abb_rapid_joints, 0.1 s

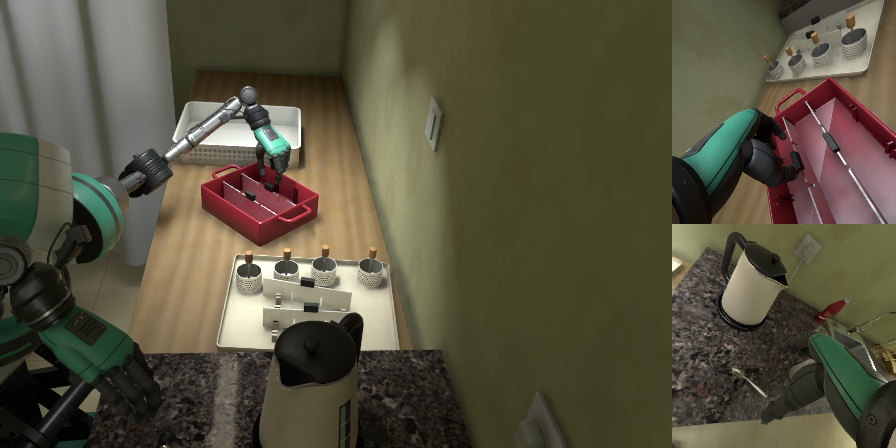R joints 136 59 -67 105 -91 105 -135, 500 -238 310, 0 0 -100, 100 0 0, 96, tips 15 -12 123, 21 106 124, 4 106 125, -13 107 122, -28 104 102. L joints -6 74 70 66 92 -104 -56, 361 677 113, 2 -2 -100, -91 42 -2, 27, tips 15 -17 124, 15 -76 126, 6 -44 74, -10 -41 65, -21 -40 59. Torso joints 105. Base. Camera 880 -678 960, -19 80 -56, 96 28 8
T_ROB_R: MoveAbsJ [136.1,58.8,-67.3,105.2,-91.2,105.4,-134.8], vmax, fine, tool0;
T_ROB_R: g_MoveTo 96.0;
T_ROB_R: Set_thumb [14.9,-12.0,123.1];
T_ROB_R: Set_index [21.1,105.7,124.2];
T_ROB_R: Set_middle [3.9,106.3,125.3];
T_ROB_R: Set_ring [-12.5,106.7,121.6];
T_ROB_R: Set_little [-28.2,104.4,102.2];
T_ROB_L: MoveAbsJ [-6.0,74.4,70.2,66.0,91.7,-104.4,-56.4], vmax, fine, tool0;
T_ROB_L: g_MoveTo 27.5;
T_ROB_L: Set_thumb [15.0,-17.2,124.2];
T_ROB_L: Set_index [15.2,-75.7,125.7];
T_ROB_L: Set_middle [6.5,-43.5,73.8];
T_ROB_L: Set_ring [-9.9,-40.8,65.4];
T_ROB_L: Set_little [-21.0,-39.5,59.1];
Set_torso [104.9];
Set_base [0.0,0.0,0.0];

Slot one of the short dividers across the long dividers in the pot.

T_ROB_L: MoveAbsJ [-6.1,73.0,69.1,76.3,92.5,-101.5,-44.7], vmax, fine, tool0;
T_ROB_L: g_MoveTo 27.3;
T_ROB_L: Set_thumb [15.0,-17.3,124.2];
T_ROB_L: Set_index [15.2,-75.5,125.7];
T_ROB_L: Set_middle [6.5,-43.7,73.7];
T_ROB_L: Set_ring [-9.9,-39.9,66.2];
T_ROB_L: Set_little [-20.7,-39.6,59.1];
Set_base [0.1,0.0,0.0];
